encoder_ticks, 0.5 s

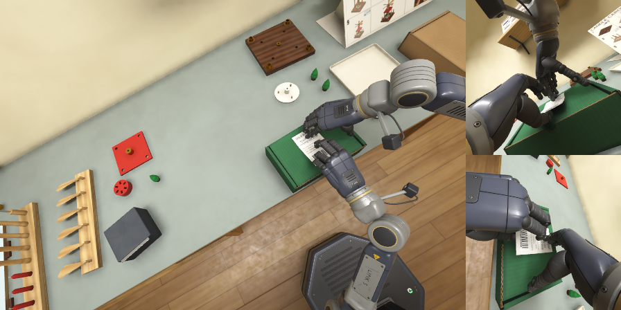R joints 25 84 -71 76 80 -74 -10, 575 -50 894, 3 -11 -99, 55 83 -8, 96, tips 15 -12 123, 21 104 125, 4 106 125, -13 107 122, -28 104 102. L joints -29 15 -15 109 -55 -56 47, 535 0 904, 77 -1 -64, -64 -2 -77, 34, tips 15 -21 124, 24 -69 125, 6 -69 125, -10 -41 65, -21 -39 59. Torso joints 441. Base. Camera 412 235 1484, 39 -2 -92, -45 -87 -18
2336,3001,1236,2912,2954,1210,1929,96,15,-12,123,21,104,125,4,106,125,-13,107,122,-28,104,102,1722,2221,1883,3286,1424,1409,2586,34,15,-21,124,24,-69,125,6,-69,125,-10,-41,65,-21,-39,59,441,0,0,2048

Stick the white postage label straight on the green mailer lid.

2328,3002,1230,2898,2956,1202,1925,96,15,-12,123,21,106,125,4,112,125,-13,106,122,-28,105,102,1716,2227,1880,3306,1437,1385,2562,43,14,-12,126,24,-70,125,6,-69,125,-10,-40,65,-21,-39,60,440,0,0,2048
